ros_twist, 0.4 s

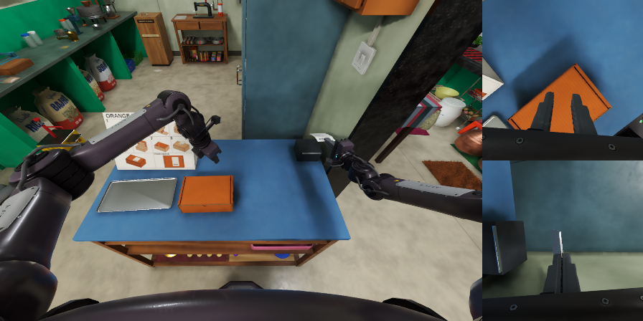R 694 -380 1029, 96 18 -21, 21 4 98, 0. L 590 108 1036, 21 -18 -96, -68 -73 -1, 23. Base. Head 0 50. Camera 135 -2 1568, 64 0 -77, 0 -100 0

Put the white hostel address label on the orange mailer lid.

right_twist: {linear: {x: -0.143, y: 0.015, z: -0.112}, angular: {x: 0.00, y: 0.00, z: 0.00}}
right_gripper: {position: 0.000}
left_twist: {linear: {x: 0.001, y: 0.000, z: 0.000}, angular: {x: 0.00, y: 0.00, z: 0.00}}
left_gripper: {position: 0.023}
cmd_vel: {linear: {x: 0.000, y: 0.000}, angular: {z: 0.000}}
head: {pan: 0.00, tilt: 0.00}
